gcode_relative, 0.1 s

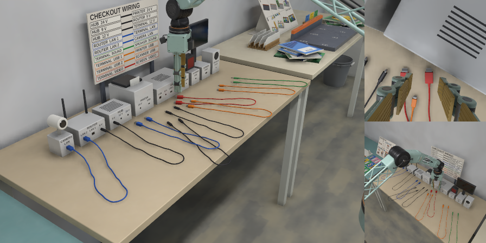R 1009 -132 874, 0 1 -100, 40 -92 -2, 54. Base. Camera -15 1186 1567, 54 -70 -47, -80 -61 -1

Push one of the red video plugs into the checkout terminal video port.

G91 G1 X0.0 Y-1.3 Z0.2 A-0.2 B0.1 C0.2 S54.5
